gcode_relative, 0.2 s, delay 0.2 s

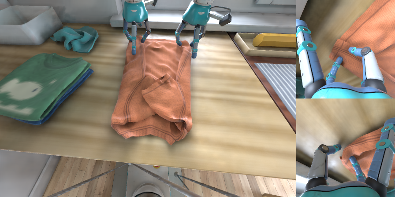R 566 -151 14, 4 5 -100, -4 100 5, 34, tips 0 -23 123, 96 0 108, 0 24 123, -96 0 108. L 588 44 15, 7 0 -100, -9 -100 0, 25, tips 0 19 123, 96 0 109, 0 -19 123, -91 0 113. Base. Head 0 56. Camera 148 0 240, 56 0 -83, 0 -100 0

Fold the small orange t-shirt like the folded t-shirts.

T1 G91 G1 X0.0 Y0.9 Z-0.7 A0.0 B0.0 C0.0 S15.7
T1 M100 (thumb) 0.0 8.2 -4.0
T1 M100 (index) -3.1 0.0 2.7
T1 M100 (middle) 0.0 -11.1 -5.0
T1 M100 (ring) 4.1 0.0 3.6
T2 G91 G1 X-0.2 Y-0.3 Z-0.3 A0.0 B0.0 C0.0 S4.6
T2 M100 (thumb) 0.0 -10.4 -4.6
T2 M100 (index) -3.4 0.0 3.1
T2 M100 (middle) 0.0 15.6 -7.0
T2 M100 (ring) 3.4 0.0 2.6
